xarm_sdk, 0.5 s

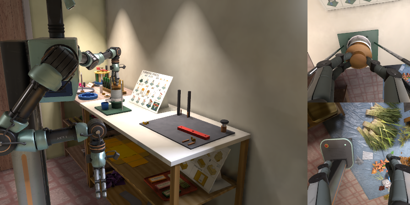R 185 -261 825, 0 -6 -100, 1 -100 6, 126, tips 0 -75 146, 12 74 147, -12 74 147. L 385 777 1032, 0 0 -100, 18 -98 0, 31, tips 0 25 145, 12 -24 146, -12 -23 147. Base. Camera 151 -1210 1426, 25 93 -27, 97 -26 1
right.set_servo_cartesian([185.1, -260.5, 825.0, 176.5, -0.1, 0.6])
right.set_gripper_position(850)
right.move_thumb(0.0, -74.9, 145.6)
right.move_index(11.5, 73.7, 146.7)
right.move_middle(-11.5, 73.7, 146.7)
left.set_servo_cartesian([384.5, 776.8, 1031.6, 179.9, 0.1, 10.6])
left.set_gripper_position(210)
left.move_thumb(0.0, 24.7, 145.1)
left.move_index(11.5, -23.5, 146.3)
left.move_middle(-11.5, -23.5, 146.5)
base.move(0.0, 0.0, 0.0)

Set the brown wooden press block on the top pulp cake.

right.set_servo_cartesian([185.0, -260.4, 825.0, 176.5, -0.1, 0.6])
right.move_index(11.5, 73.6, 146.8)
right.move_middle(-11.5, 73.6, 146.8)
left.set_servo_cartesian([384.3, 775.0, 1031.8, 179.9, 0.1, 10.6])
left.set_gripper_position(110)
left.move_thumb(0.0, 14.0, 141.8)
left.move_index(11.5, -15.5, 143.9)
left.move_middle(-11.5, -14.8, 144.4)
base.move(0.0, -0.1, 0.0)
